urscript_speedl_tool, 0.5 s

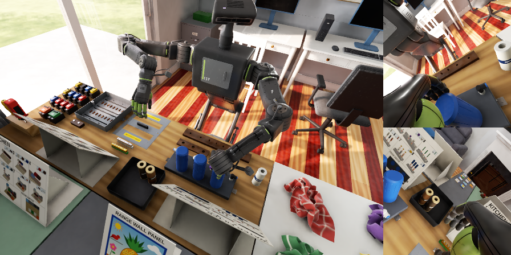R -184 624 695, -1 100 0, -21 0 -98, 52, tips 15 13 124, 21 80 126, 4 81 125, -12 81 122, -28 83 109. L 164 725 450, -2 100 1, -30 1 -95, 67, tips 15 -6 124, 21 -87 126, 4 -87 125, -13 -88 122, -27 -88 109. Base. Camera 891, 4 72 69, 100 -5 0

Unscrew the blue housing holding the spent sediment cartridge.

speedl(in_tool([0.001, 0.000, 0.000, 0.00, 0.00, 0.00]), a=5) # right
rq_move(117) # right
set_thumb([0.000, 0.000, 0.000]) # right
set_index([0.000, 0.000, 0.000]) # right
set_middle([0.000, 0.000, 0.000]) # right
set_ring([0.000, 0.000, 0.000]) # right
set_little([0.000, 0.000, 0.000]) # right
speedl(in_tool([0.002, 0.001, 0.001, 0.00, 0.00, 0.01]), a=5) # left
rq_move(103) # left
set_thumb([0.000, -0.010, 0.000]) # left
set_index([0.000, 0.007, 0.000]) # left
set_middle([0.000, 0.009, 0.000]) # left
set_ring([0.000, 0.010, 0.000]) # left
set_little([-0.002, 0.010, 0.000]) # left
set_base([0.000, 0.000, 0.000])
